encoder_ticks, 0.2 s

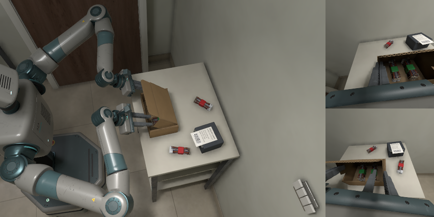R joints 95 30 -76 130 -124 95 97, 609 -50 169, 72 18 -67, 5 -98 -21, 26. L joints 108 36 -101 133 -133 92 105, 639 154 137, 81 9 -58, 12 -99 1, 2. Torso joints 520. Base. Camera 571 -599 1296, 9 47 -88, 99 -13 3
3129,2391,1188,3525,638,3125,3151,26,3279,2458,896,3558,540,3100,3243,2,520,0,0,2048

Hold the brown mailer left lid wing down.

3107,2416,1262,3513,735,3082,3203,30,3279,2458,896,3557,541,3099,3243,0,520,0,0,2048
